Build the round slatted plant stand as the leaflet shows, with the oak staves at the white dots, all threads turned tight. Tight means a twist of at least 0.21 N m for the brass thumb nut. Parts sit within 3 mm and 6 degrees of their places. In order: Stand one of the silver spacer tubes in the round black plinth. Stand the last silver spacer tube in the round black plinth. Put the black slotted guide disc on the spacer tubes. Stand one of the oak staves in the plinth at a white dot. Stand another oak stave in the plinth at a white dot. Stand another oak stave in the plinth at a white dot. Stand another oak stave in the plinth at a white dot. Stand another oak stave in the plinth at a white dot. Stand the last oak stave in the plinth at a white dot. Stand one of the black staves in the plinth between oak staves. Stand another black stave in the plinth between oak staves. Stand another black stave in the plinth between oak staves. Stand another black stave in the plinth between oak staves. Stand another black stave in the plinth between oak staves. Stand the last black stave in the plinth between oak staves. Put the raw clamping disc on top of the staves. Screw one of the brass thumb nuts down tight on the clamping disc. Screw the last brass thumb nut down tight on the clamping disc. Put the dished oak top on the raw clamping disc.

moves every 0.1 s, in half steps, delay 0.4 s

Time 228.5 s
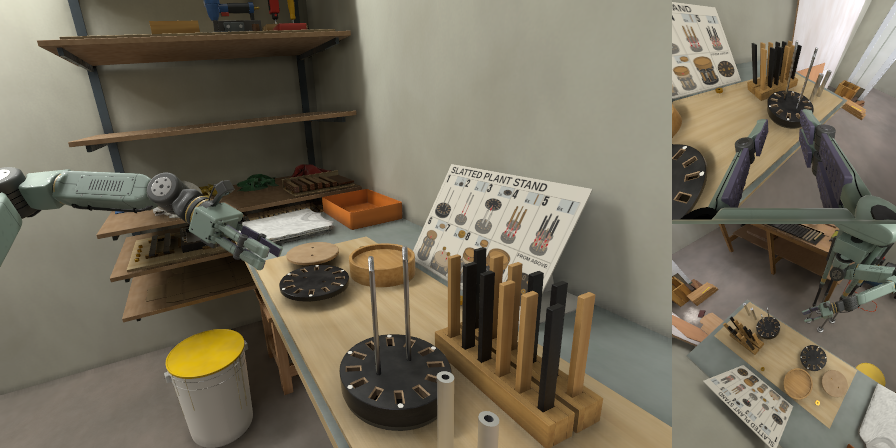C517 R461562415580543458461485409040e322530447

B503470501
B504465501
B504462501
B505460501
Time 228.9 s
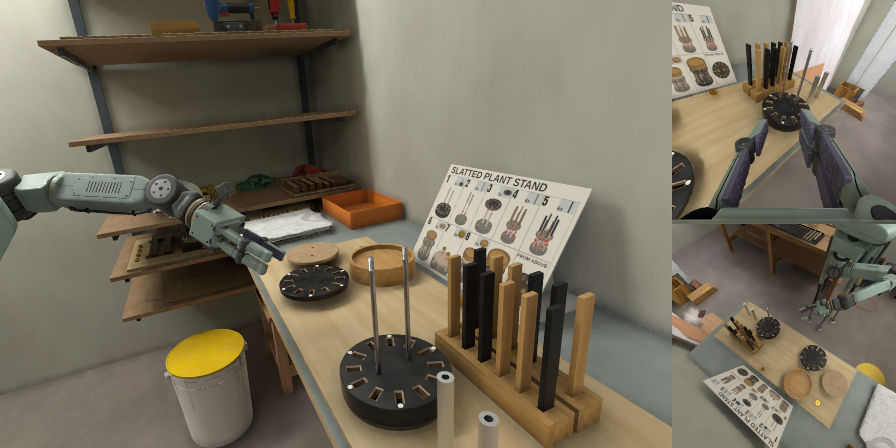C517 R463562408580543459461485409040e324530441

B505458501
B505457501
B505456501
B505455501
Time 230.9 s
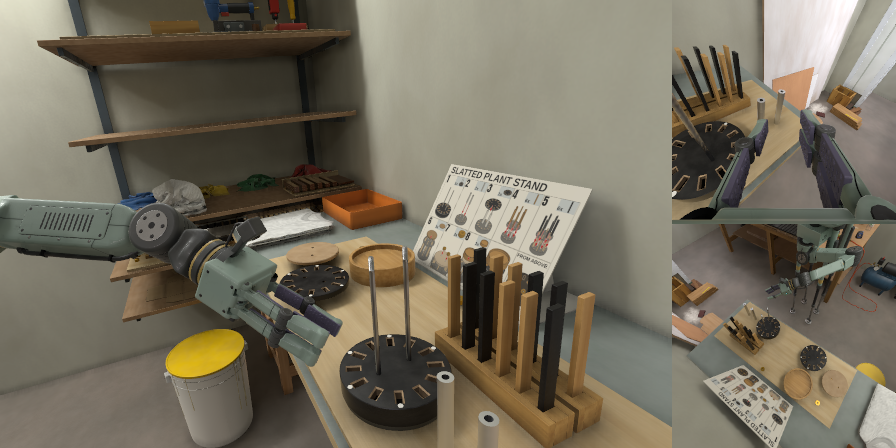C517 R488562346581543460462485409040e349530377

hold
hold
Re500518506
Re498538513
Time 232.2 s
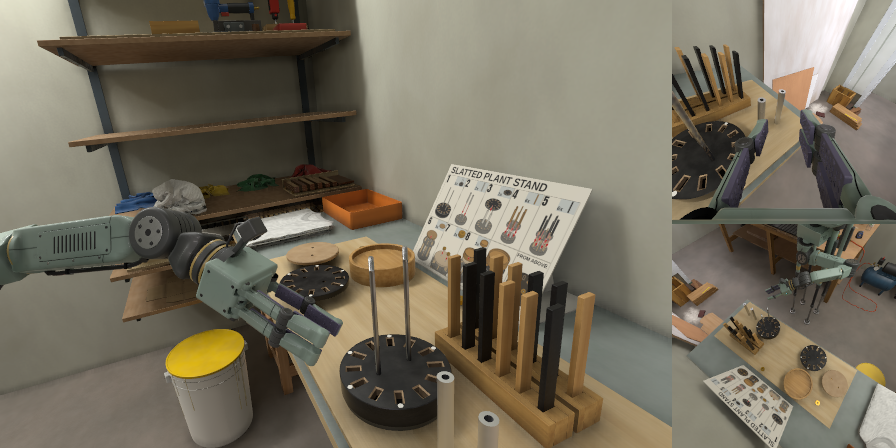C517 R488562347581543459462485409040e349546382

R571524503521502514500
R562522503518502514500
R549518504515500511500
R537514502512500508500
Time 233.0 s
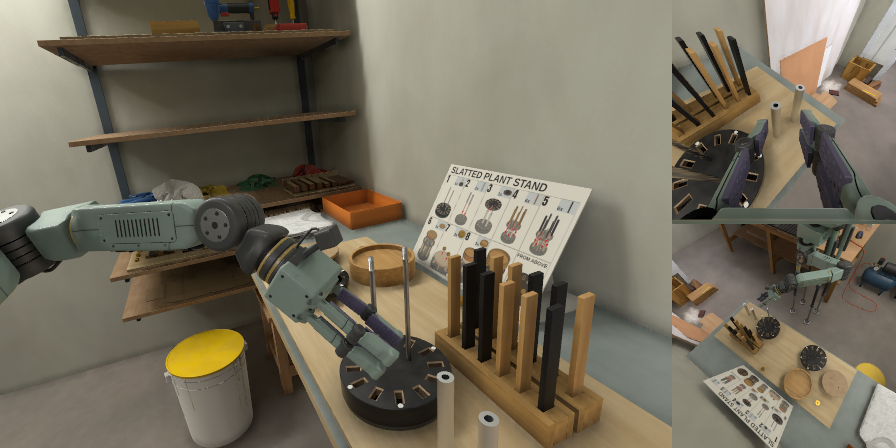C517 R508569348573560467461497408040e373539386

R516524494
hold
hold
hold
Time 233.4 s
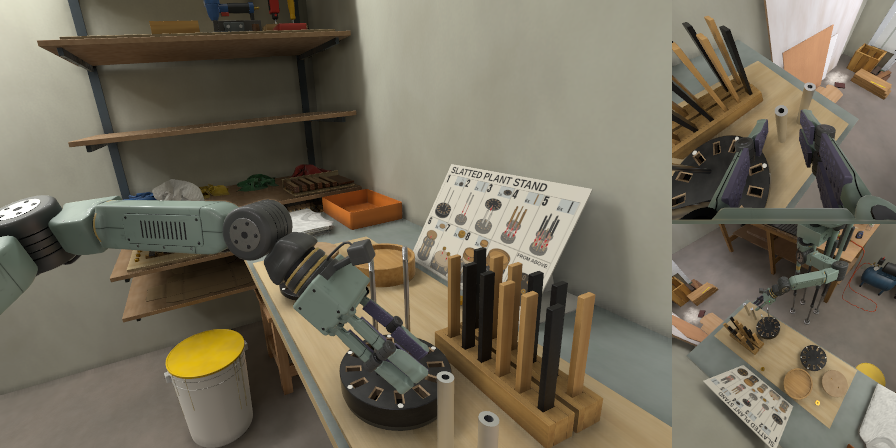C517 R515575347570564470461500408040e383536385

hold
hold
hold
R510514499
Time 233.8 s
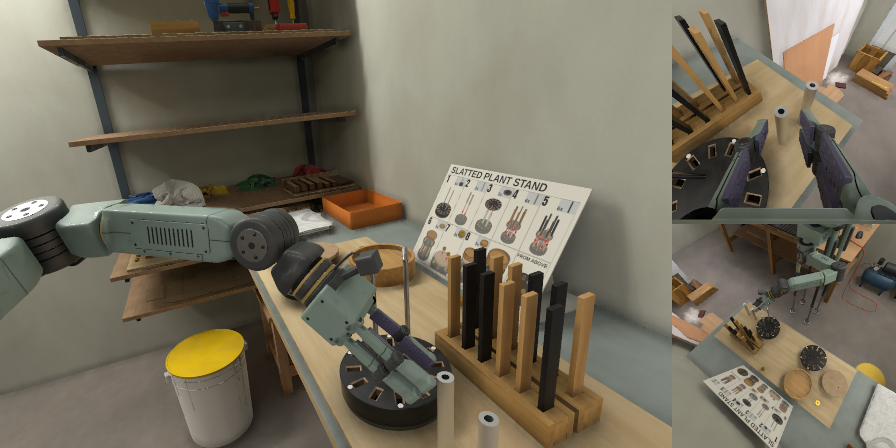C517 R516577346571564470461500408041e385536385

R520528495
R529536493
R532534490
R529530490
R522522491
R513512494
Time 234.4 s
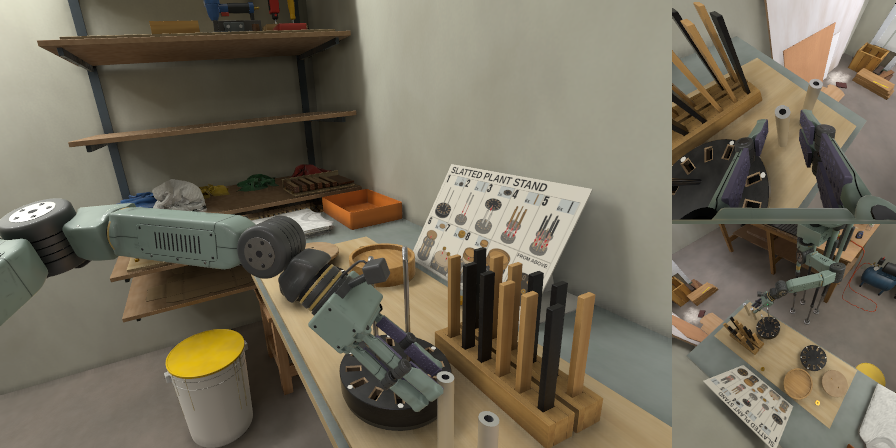C517 R519581346571564470461500408040e387537385

hold
hold
R500500500501500501460
hold
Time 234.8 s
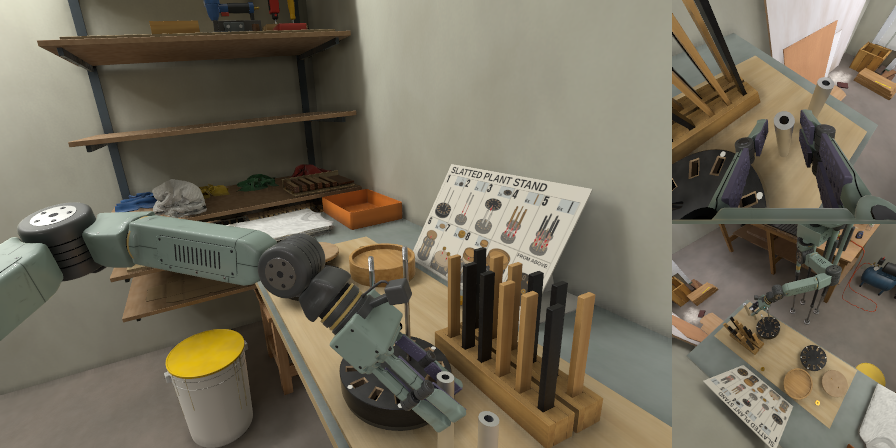C517 R525587344570564470461500408040e394539385

R500500500500500500500
hold
hold
hold
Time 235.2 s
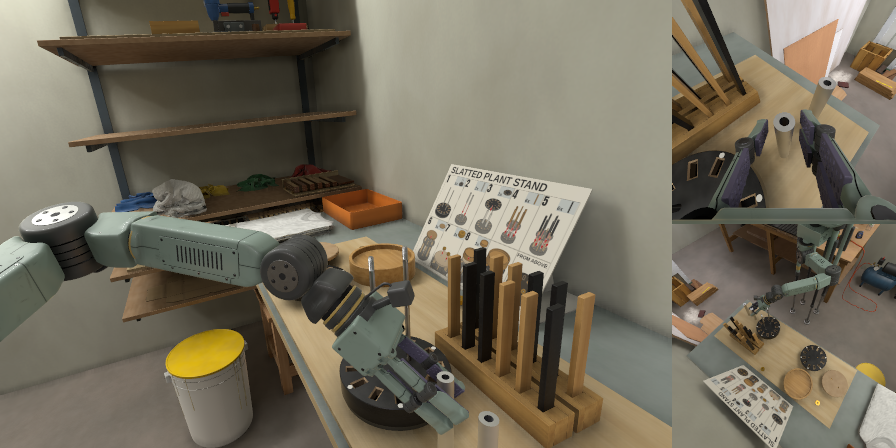C517 R525587343570565470461500408039e395539385

hold
hold
hold
hold
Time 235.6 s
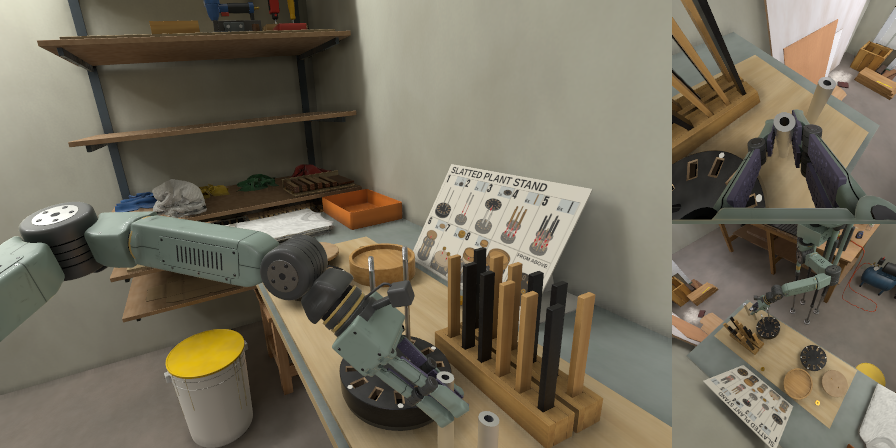C517 R525587343570564470461500408019e395539385

hold
hold
R500478500
R500452500
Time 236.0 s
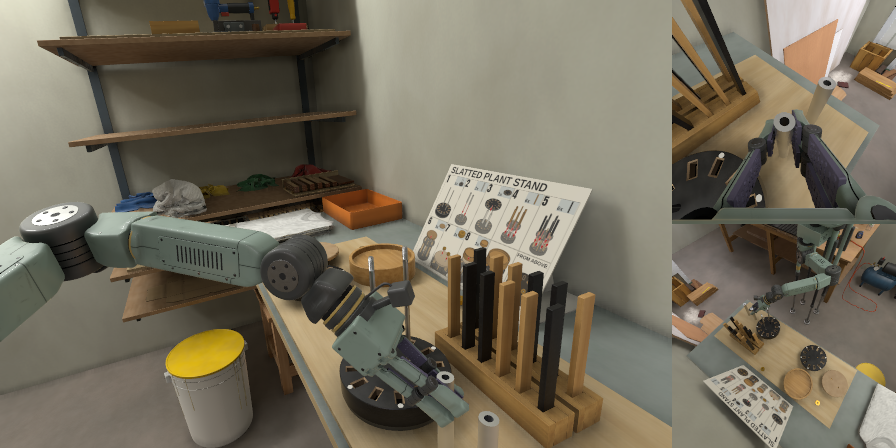C517 R525587343570564470461500408019e395539385

R499420501
R495404507501502499500
R485400525500508500500
R474404545500514500500
R469410561500518500500
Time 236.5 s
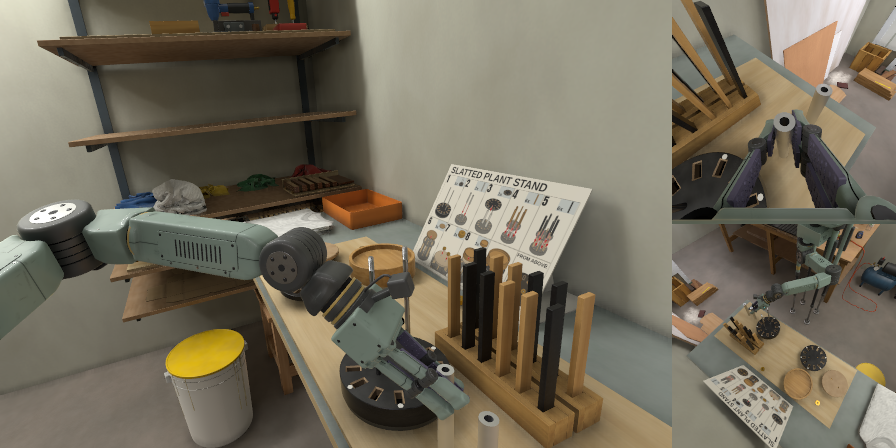C517 R525583343570564470461500408019e394537385

R471412564500520500500
R481410566499520499500
R494412565499520499500
R509410567500520500500
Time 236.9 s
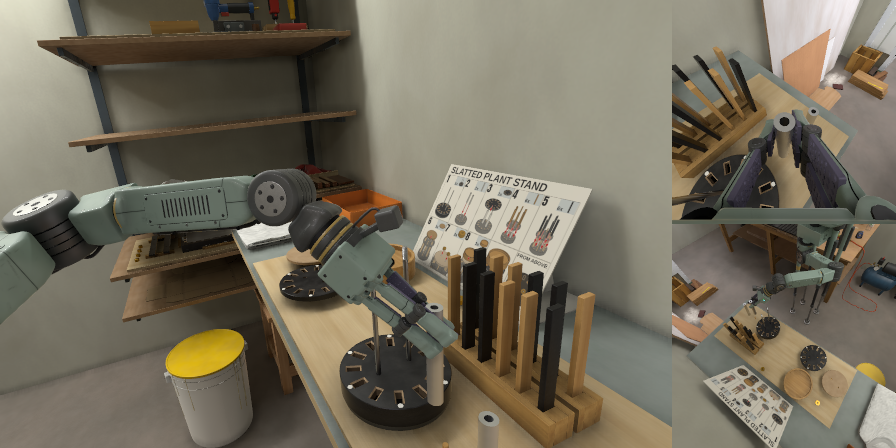C517 R522563348569565467456500410019e391535384

R519412566501518501500
R528420561500518500500
R529430552500514500500
R524454538500510500500
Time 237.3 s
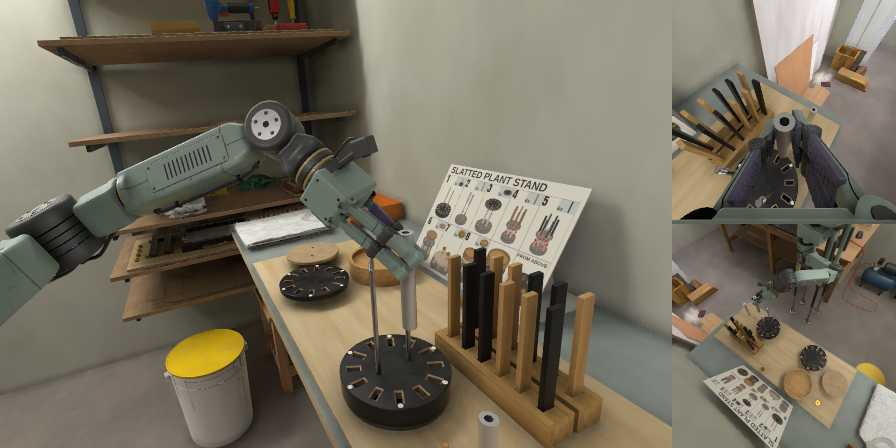C517 R517544362564564457444500417019e394536384

R516476523501506499500
R508492512
hold
hold
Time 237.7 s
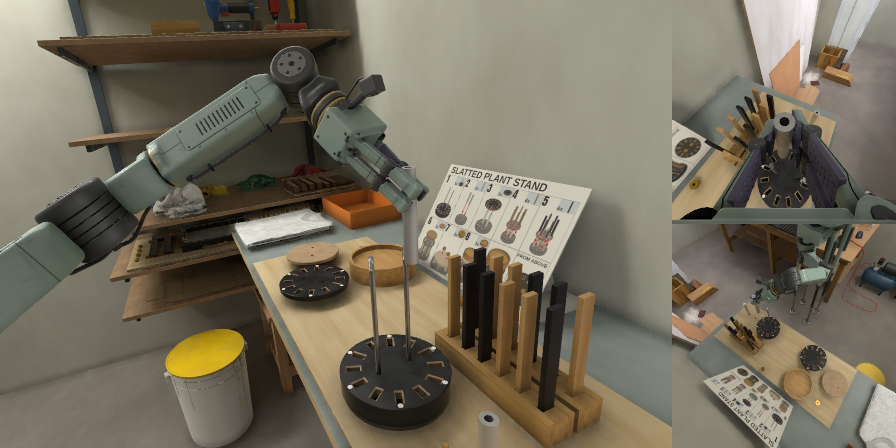C517 R522527375557564449434499425019e412529377

hold
hold
hold
hold
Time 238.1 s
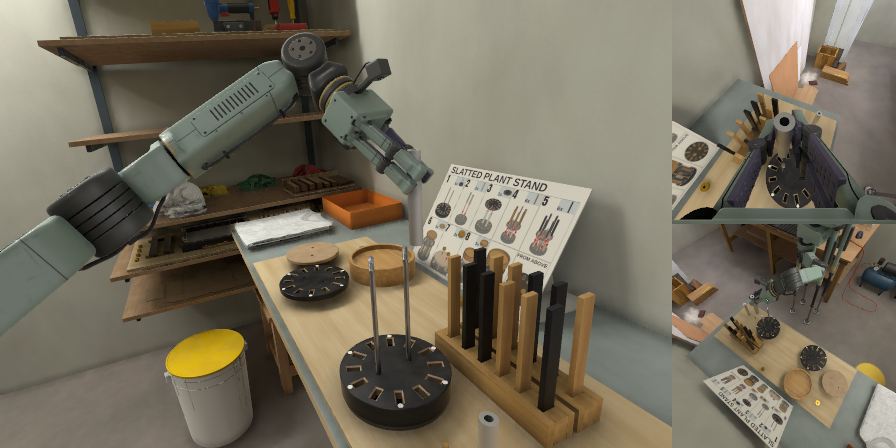C517 R524524378556564448432500427019e418527373

R499500501
R496502504
R492502510499500501500
R492502510
R491502508
R491502508
R490500509499500501500
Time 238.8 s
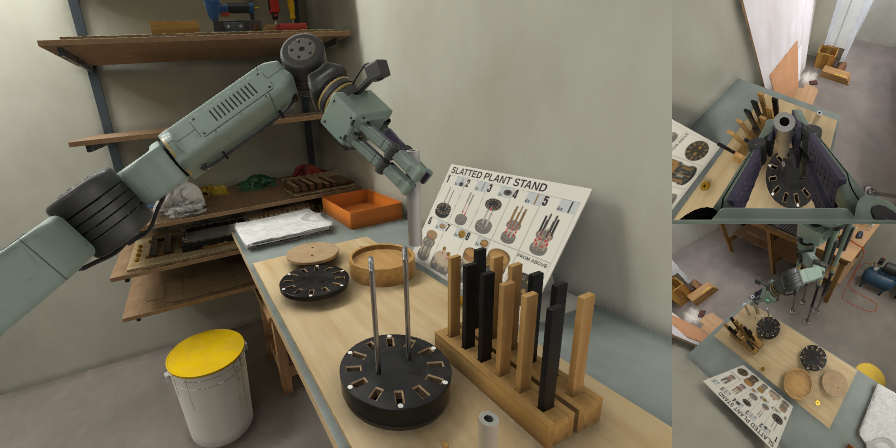C517 R523524378556564448432500427019e418527373

R491500508
R493502507
R496506504
R499508501
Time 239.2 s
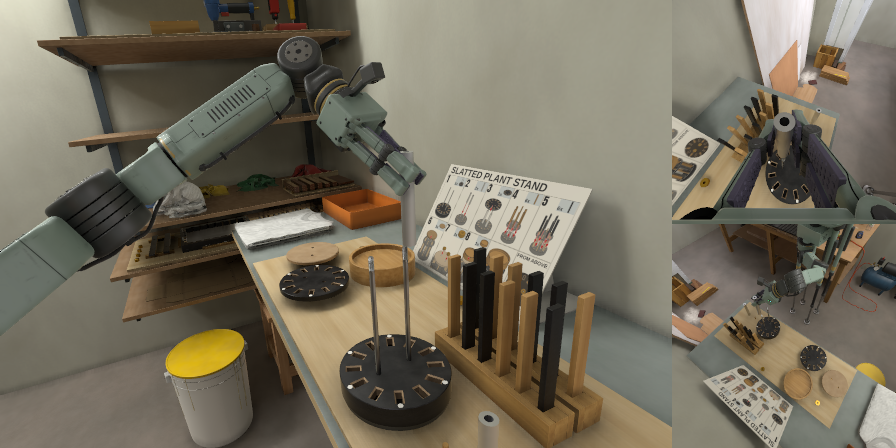C517 R522524380556564447432499427019e417527374

R500508500
R500508500
R500508500
R500506500
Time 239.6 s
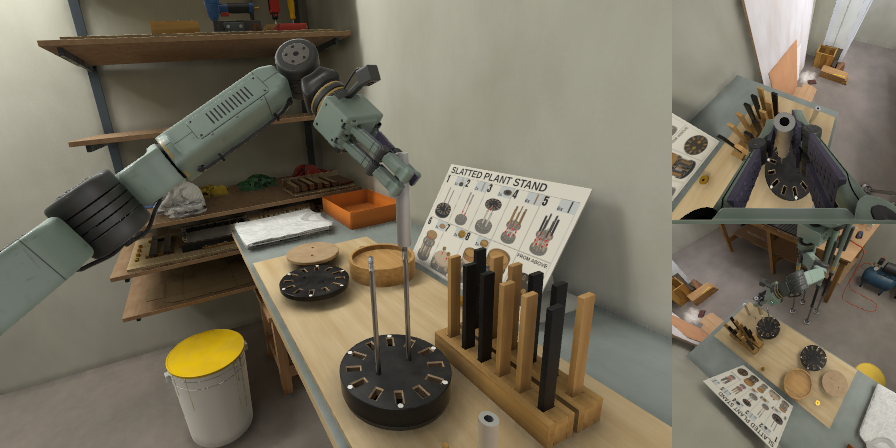C517 R520525381555564447432498427019e417527374

hold
R500500500
hold
hold
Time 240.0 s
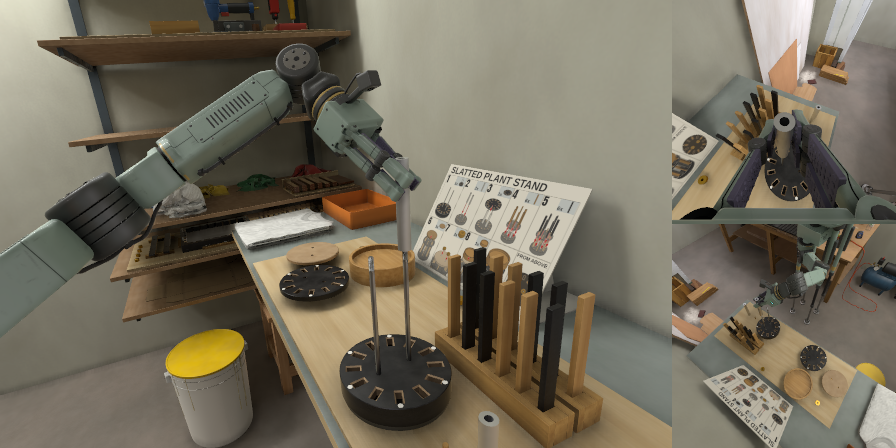C517 R520527381555564447432498427019e416529375

R500518500
R500540500
R499566501
R500578500
R500588500
R500590500e472546520
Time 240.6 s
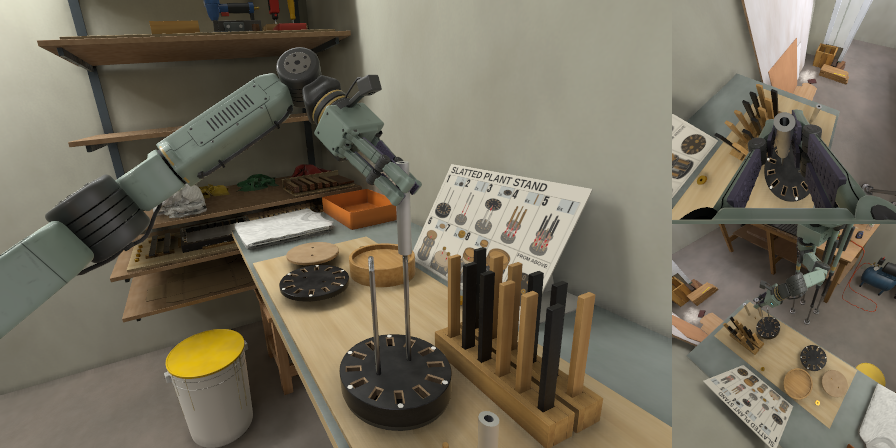C517 R521530381555564447432499427019e415529376

R499590501
R499592501
R499588499
R500588500
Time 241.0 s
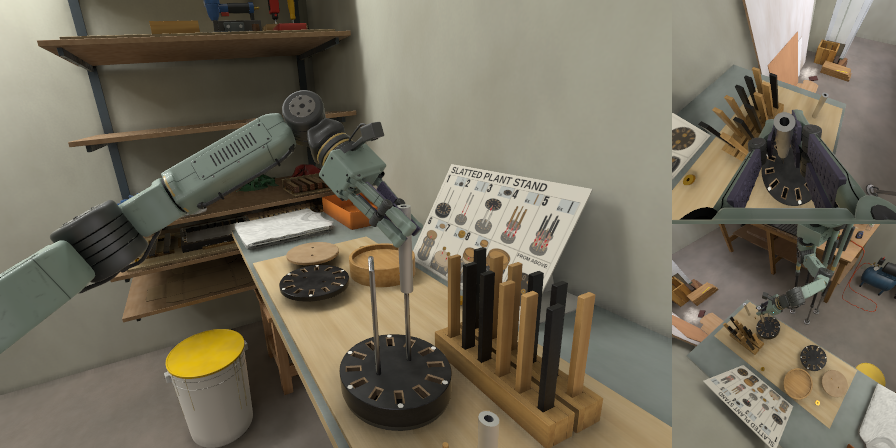C517 R521546381555564447432499427019e410539381

R500570500
R499554501
R499534501
R499520501500500500513
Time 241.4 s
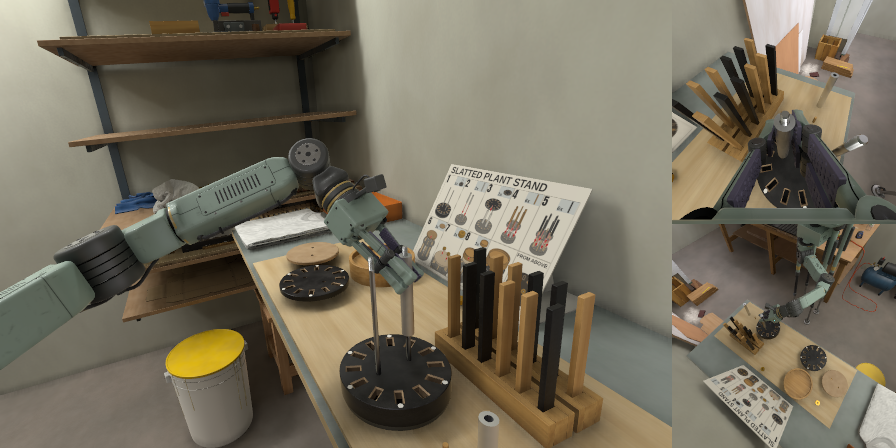C517 R520565381555564447432498427019e405549384

R500508500
hold
hold
hold
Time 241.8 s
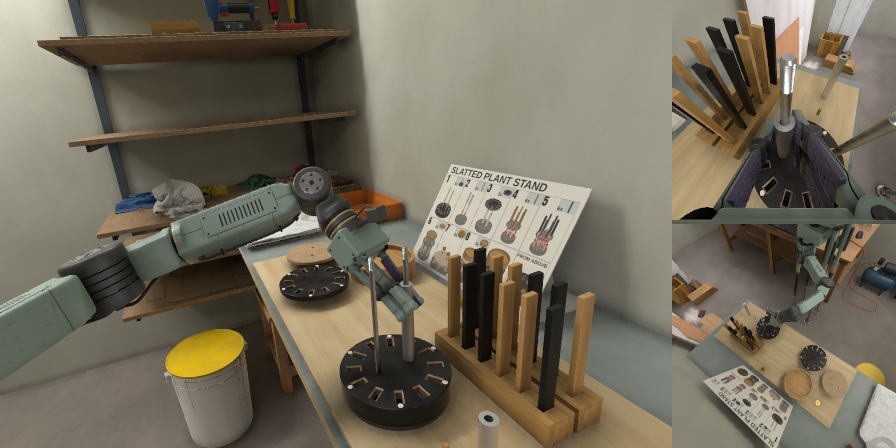C517 R520575381555564447432499427019e403556385

hold
R487490512
R473476524500500500508
R459458538
R457444542
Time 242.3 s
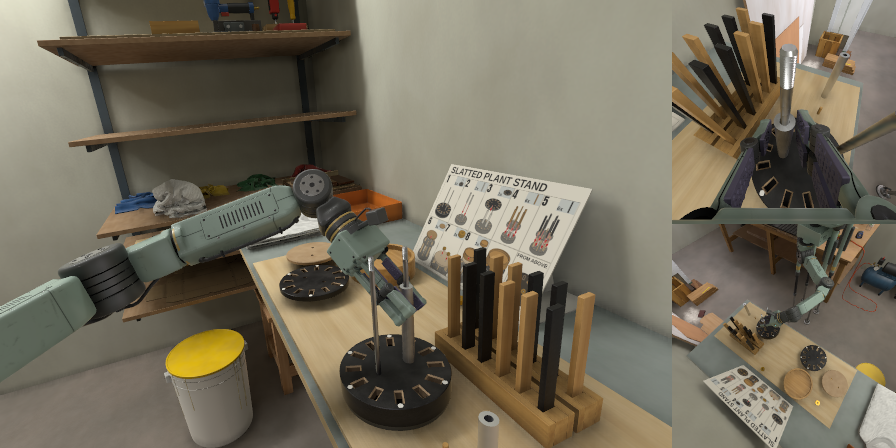C517 R520576381555564447432499427032e403557385

R469428531501496501500
R485408513500492500500
R497398494500490500500
R502398482500490500500
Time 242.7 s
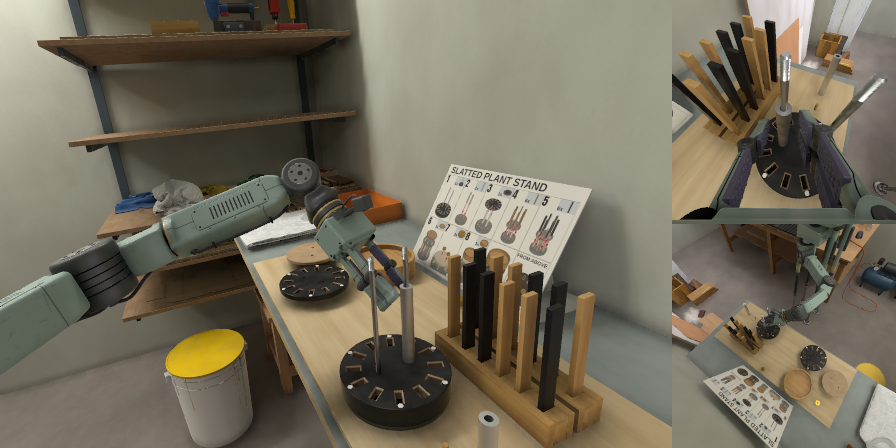C517 R514570387556564447432499427040e400555386

R506412456500488500500e486442491
R509430430500488500500e475450493
R510458407500488500500
R512482397500488500500
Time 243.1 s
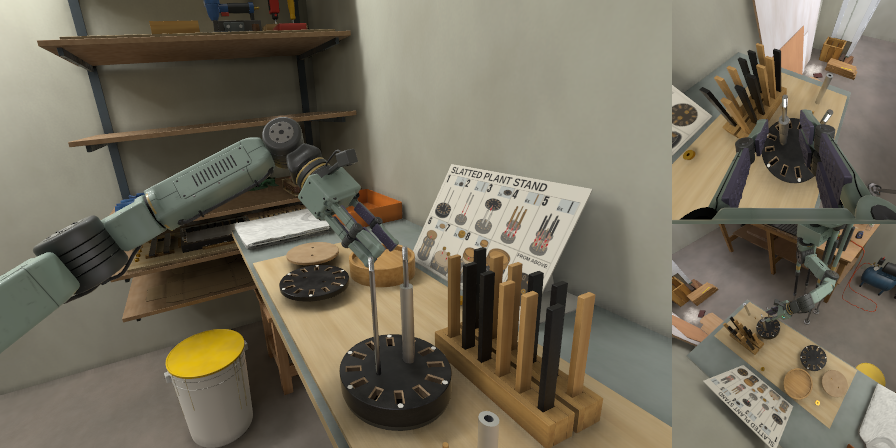C517 R511551389558564450436499423040e398545385

R512502394500488500500
R511514390501490499500
R509534400500490497500
R510554407499490499500
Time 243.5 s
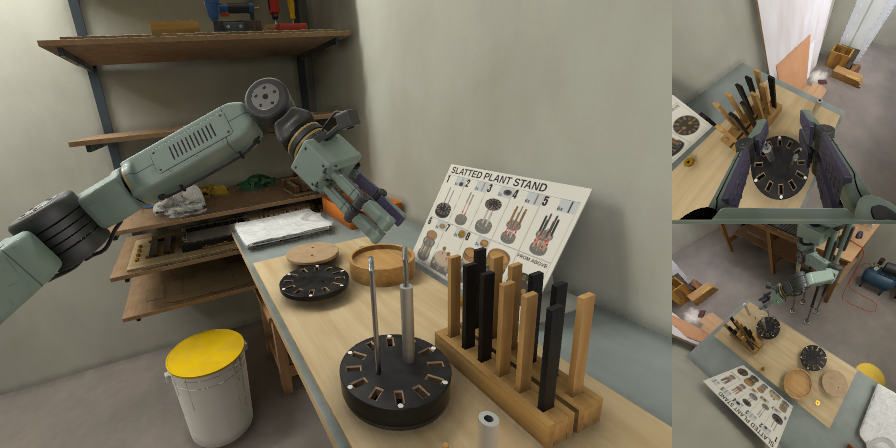C517 R513538373562565456443499418040e394535384

R509574424500490500500
R507588434500490500500
R505594446500490500500
R507598451500490500500
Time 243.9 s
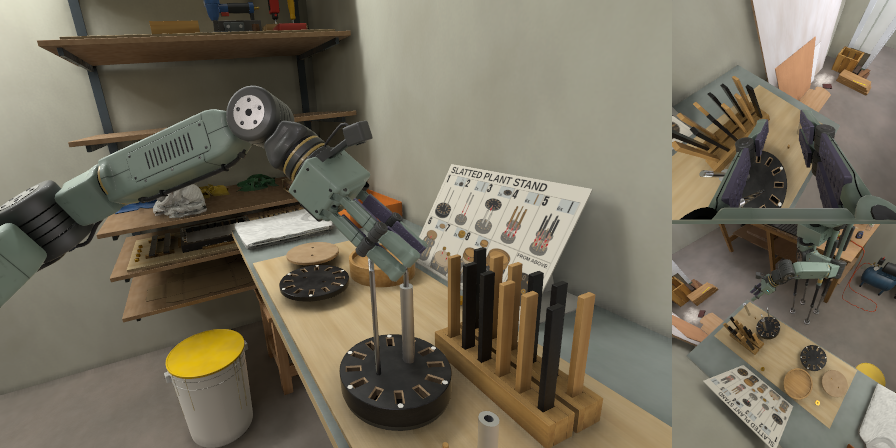C517 R516543351566564462450500413040e390531383

R512596457500492500500e517500498
R519588464500494500500e528514501
R521568476e535518500
R521544484500498500500e528510499
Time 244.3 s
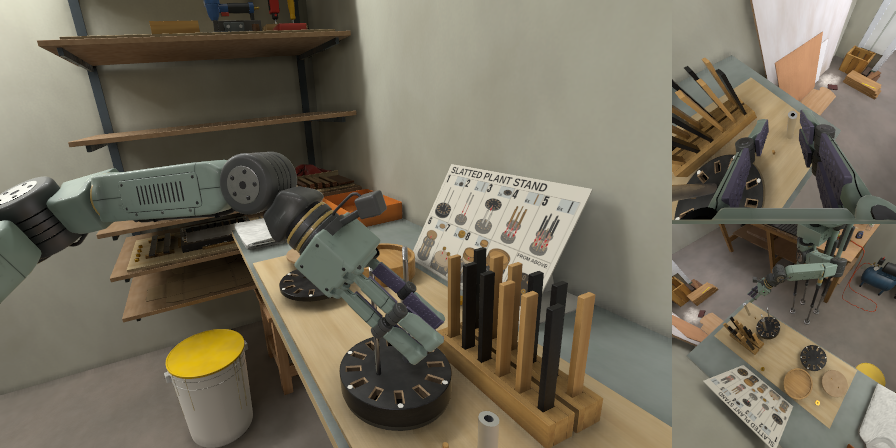C517 R517561338569565467457500410040e388529383

R513522494
hold
hold
hold
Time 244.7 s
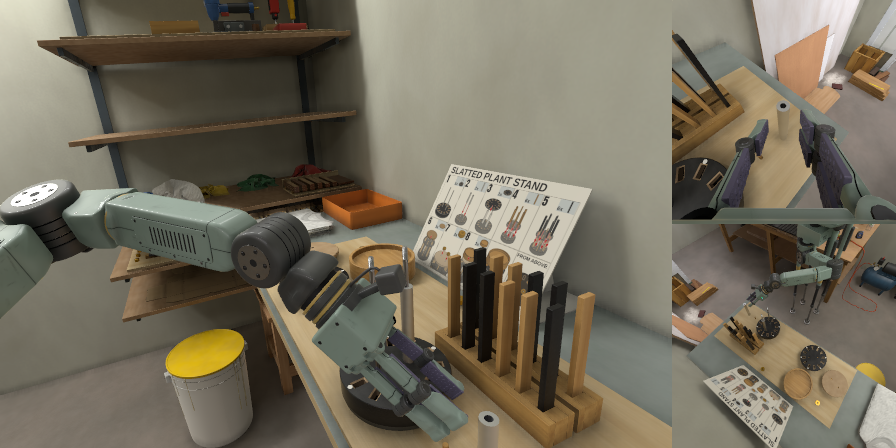C517 R521577331570565469460500408040e393530383

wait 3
R512510495
R526520490
R533528486
R535530488
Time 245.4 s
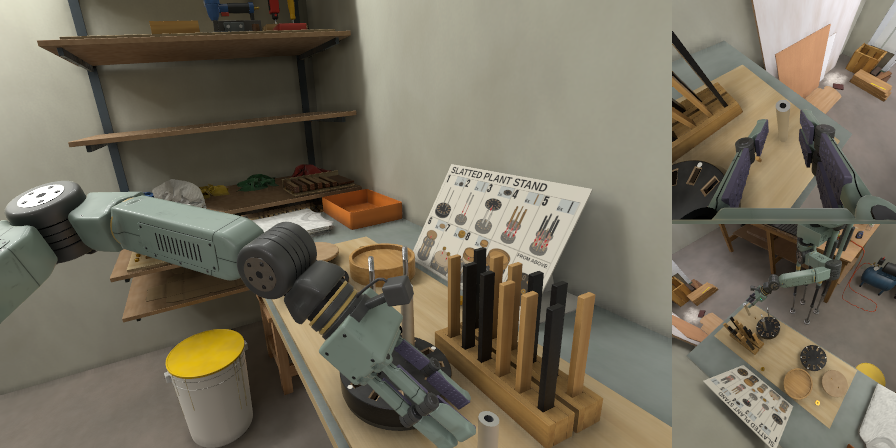C517 R522579331570565470461500408040e395531382

R529526487
R524520491
R513512494
hold
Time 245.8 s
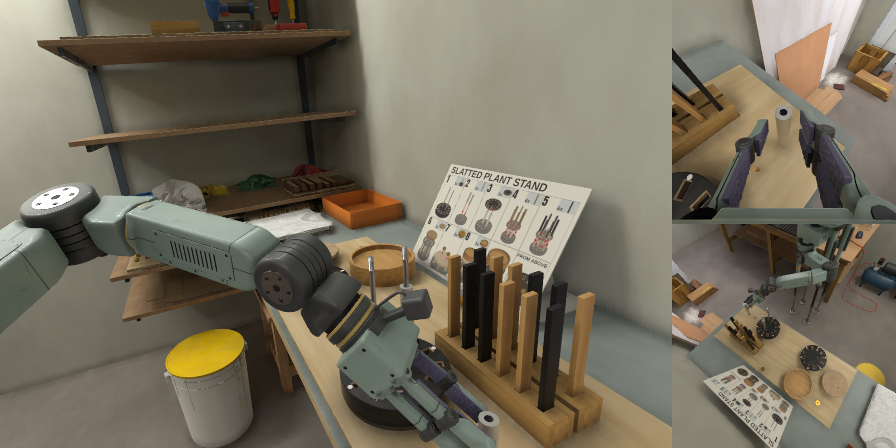C517 R527583329570565470460500408040e400532382

hold
R499500501500500500460
hold
hold
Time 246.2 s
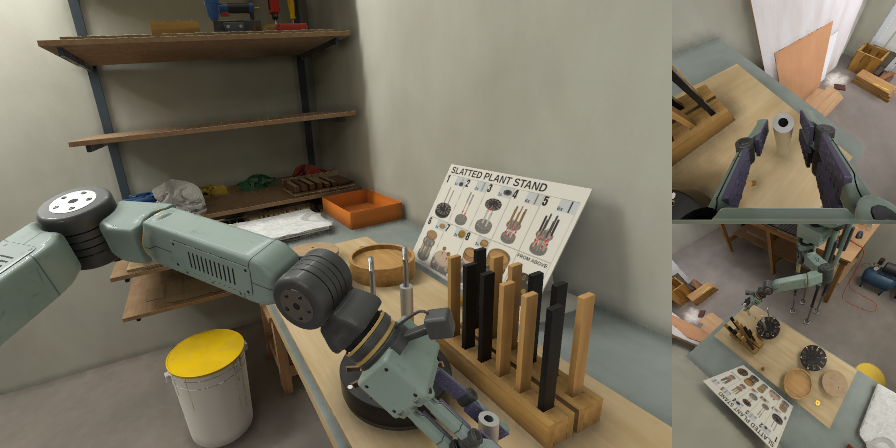C517 R532587327570565470460500408040e406533381

hold
hold
hold
hold
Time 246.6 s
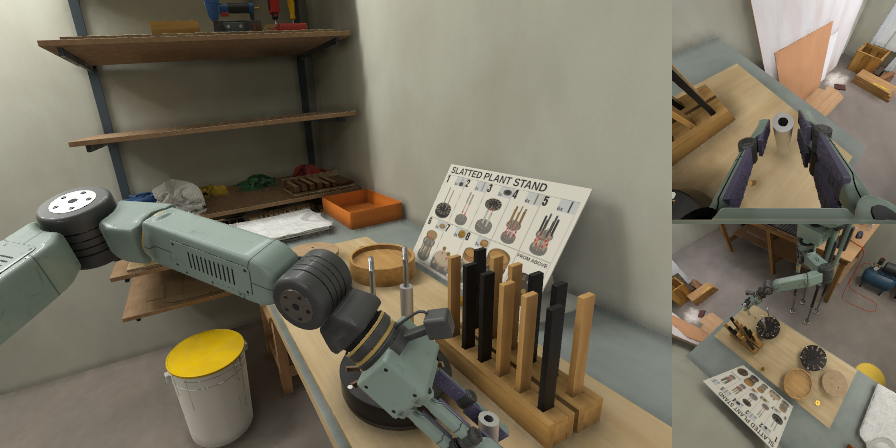C517 R531587327570565470460500408032e406533381

hold
hold
hold
hold
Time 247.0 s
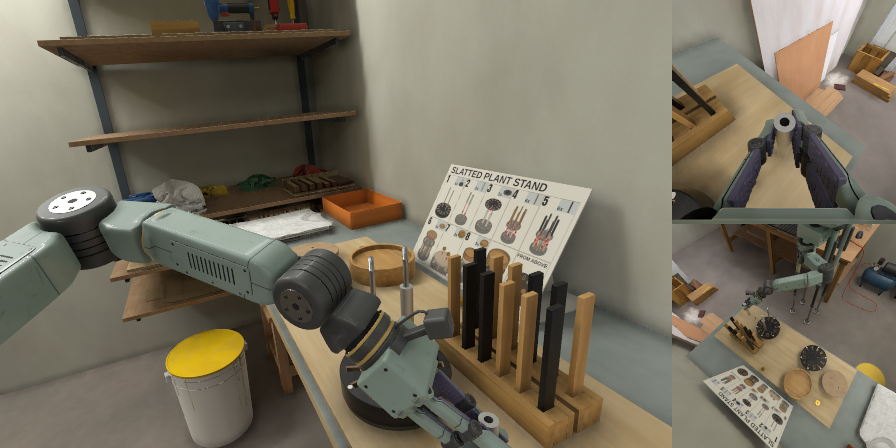C517 R531587327570565470460500408019e406533381

hold
R500478500
R501454501
R500426503
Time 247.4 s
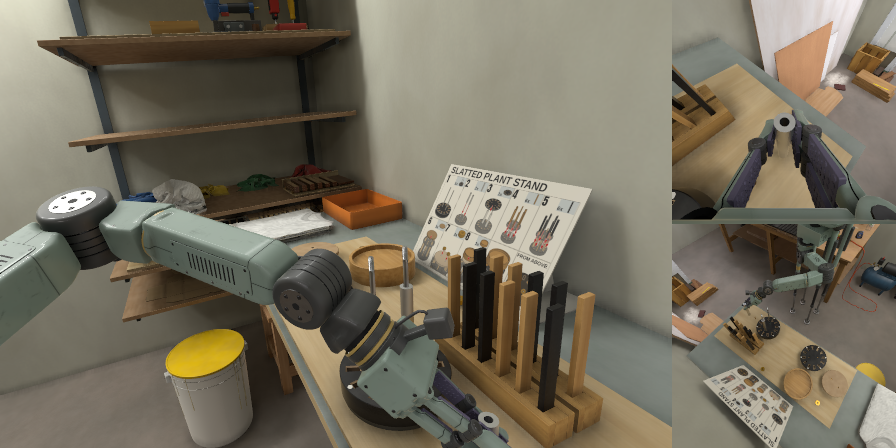C517 R531587327570565470460500408019e406533381

R498412507
R489410526
R479416546
R473422562
R471424569
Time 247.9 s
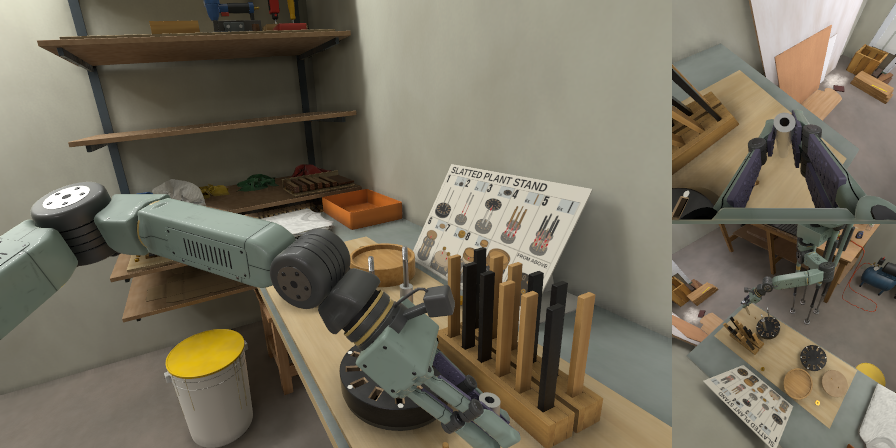C517 R531579327570565470461499408019e405531380

R468424572
R469426574
R468424575
R468424575
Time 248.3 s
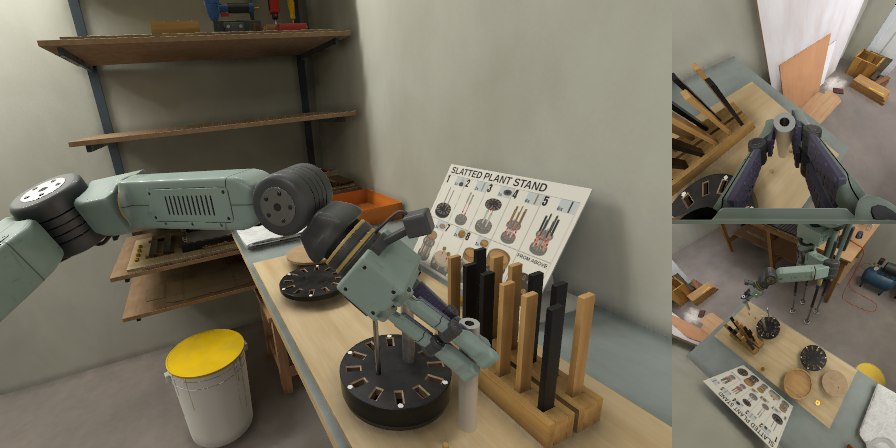C517 R528560336570565470461500408019e399528381

R469426574
R471426572
R473432568
R474442558
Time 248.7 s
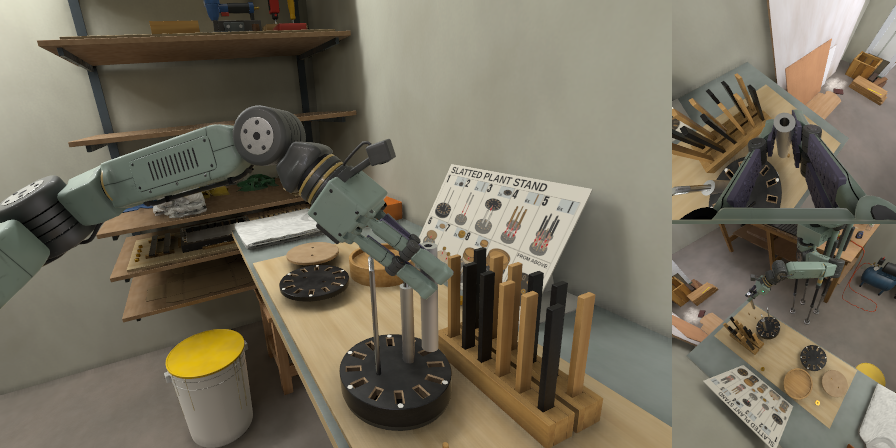C517 R521544351570565470460500408019e392529382

R482462540
R490482525
R497494511
hold
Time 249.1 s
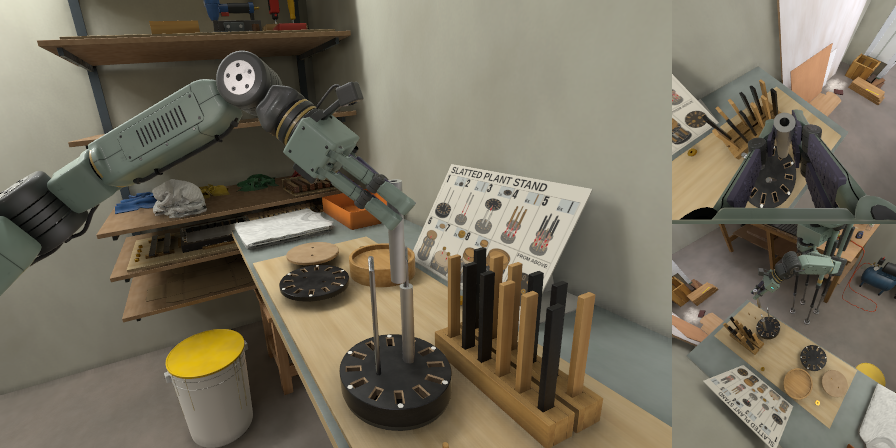C517 R514529366570565470460500408019e389527382

hold
hold
hold
hold
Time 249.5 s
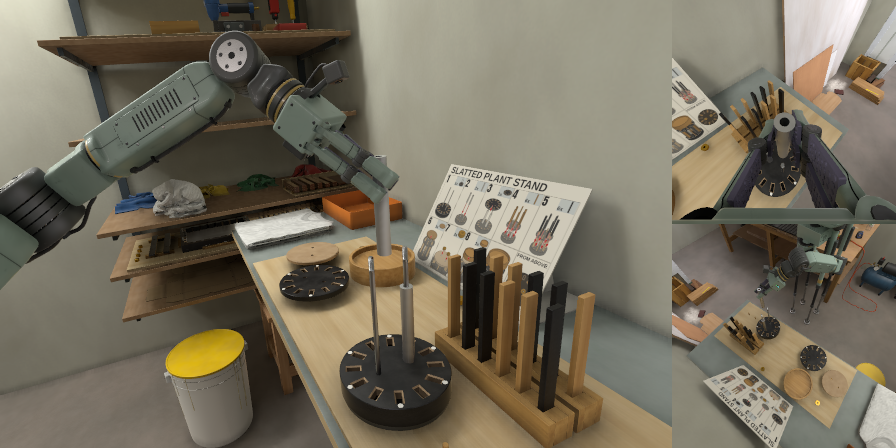C517 R512524372570565470460500408019e389525381

hold
R497500503
R493500504
R490502507
R488502505
R490502504
R490502504
R488502505497500500500
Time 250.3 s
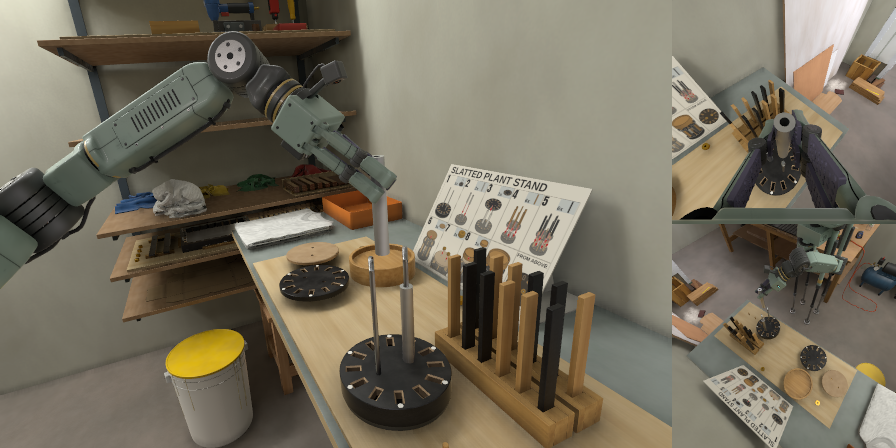C517 R511524373570565470461500408019e388526381

R490502507
R491502505
R496504501
R499506501
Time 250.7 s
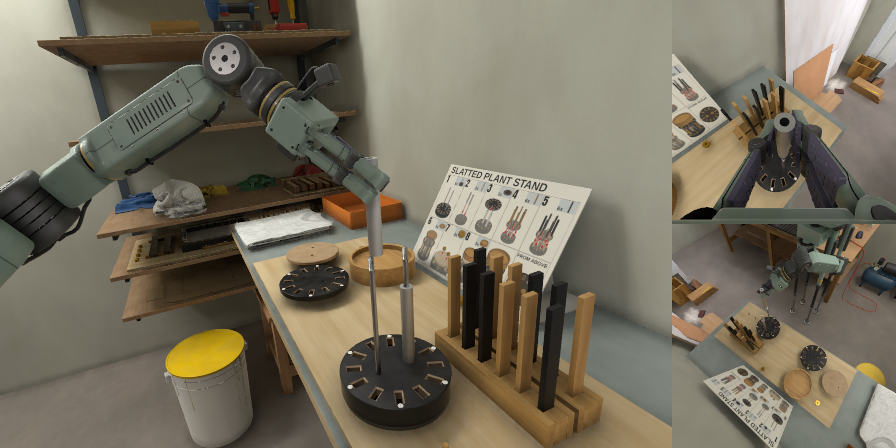C517 R509525374570565470460500408019e386526382

R500508500
R500508500
R500508500
R500508500
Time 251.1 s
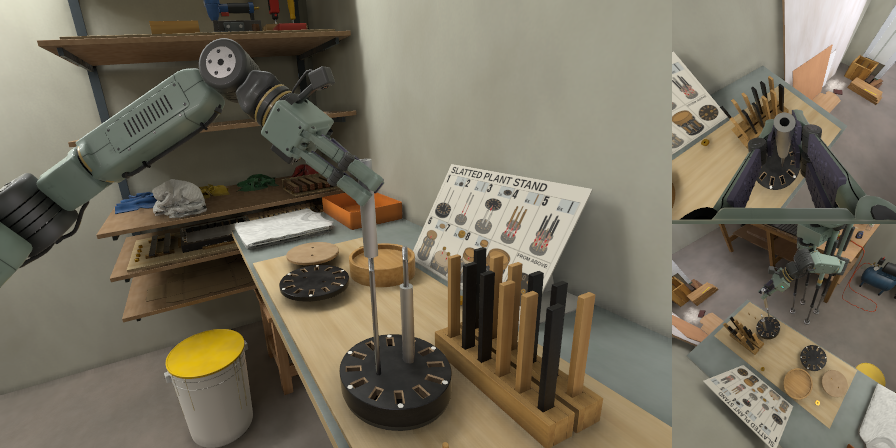C517 R507525374570564469460499408019e385527382

hold
hold
hold
R500518500
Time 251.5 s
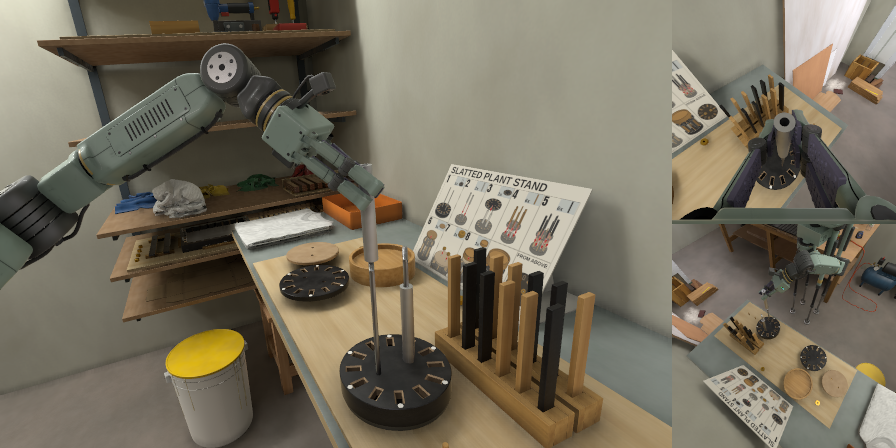C517 R507527374570564469460499408019e384528383

R500540500
R501564501
R500576500
R500590500
R500592500e480540510
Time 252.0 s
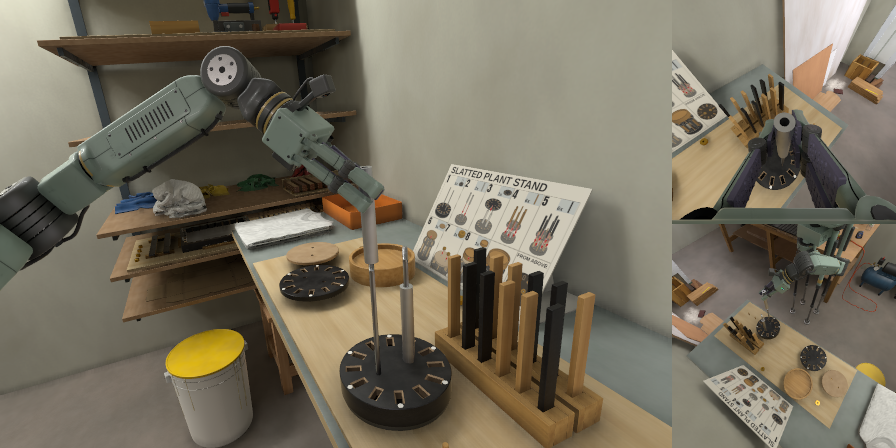C517 R507528374570564469460499408019e384529383

R500592500
R500590500
R500590500
R500588500
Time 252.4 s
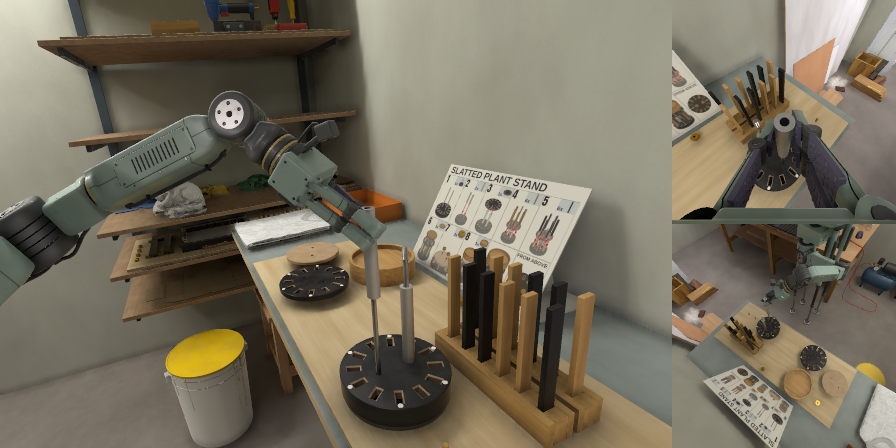C517 R507544374570564469461499408019e380537386

R500570500
R500550500
R500534500
R500520500500500500513
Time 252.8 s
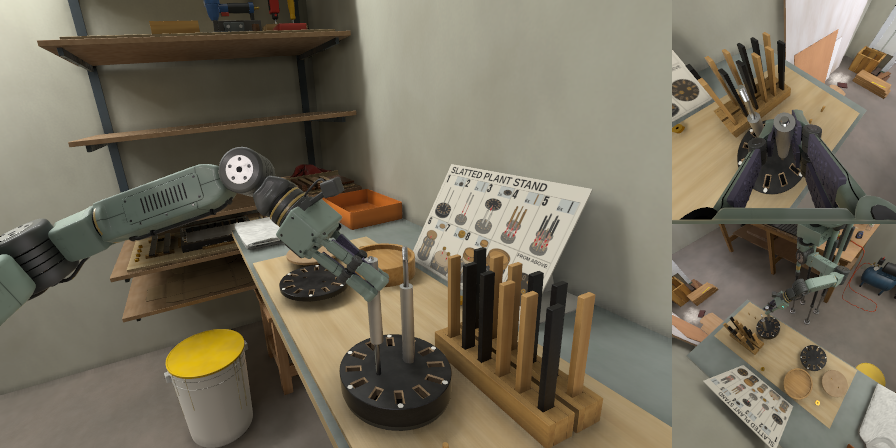C517 R507563374570564469461499408019e377546387

R500510500
hold
hold
hold
